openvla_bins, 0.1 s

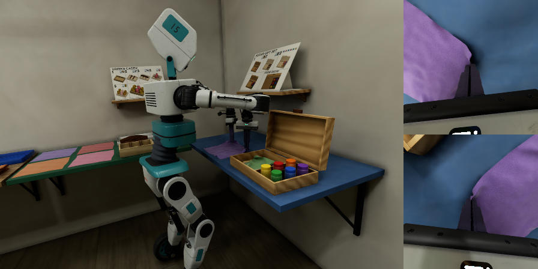R 286 78 1314, 5 96 27, -92 -7 39, 2. L 217 43 1477, 8 98 18, 37 -20 91, 2. Base. Camera 1234, -8 -97 -23

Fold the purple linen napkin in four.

133 129 131 128 128 128 0 133 129 130 128 129 128 0 128 128 128
